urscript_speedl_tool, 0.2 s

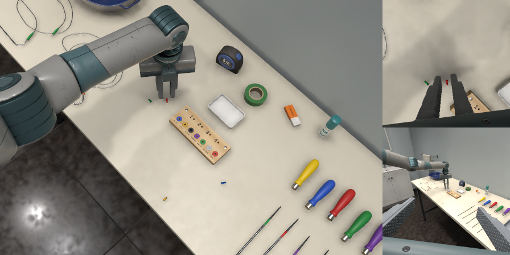R 150 533 -352, -17 27 95, 97 21 11, 128. L -7 908 506, 0 100 -3, 99 0 15, 20. Camera 934, 6 91 41, 100 -7 0

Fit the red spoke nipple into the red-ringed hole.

speedl(in_tool([0.000, 0.000, 0.000, 0.00, 0.00, 0.00]), a=5) # right
rq_move(0) # right
speedl(in_tool([0.003, 0.002, 0.036, -0.03, 0.00, 0.00]), a=5) # left
rq_move(222) # left
